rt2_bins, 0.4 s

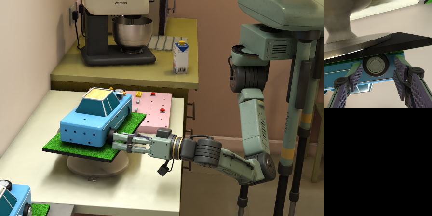R 762 326 991, 83 -55 -1, 54 82 19, 53. Base. Camera 1088 1668 1662, -29 -88 -38, -96 29 5

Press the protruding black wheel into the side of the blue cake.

0 136 140 130 96 152 112 149 128 128 128
